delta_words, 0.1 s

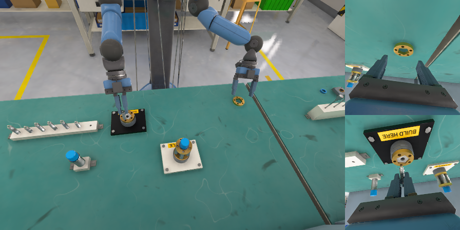R -159 528 376, 14 77 -62, 97 0 22, 13. L 388 574 545, -4 80 -60, 100 0 -6, 78. Camera 629, 6 82 57, 100 -7 0

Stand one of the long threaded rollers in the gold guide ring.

R down 6 away 1 tipaway 0 close 2 L right 0
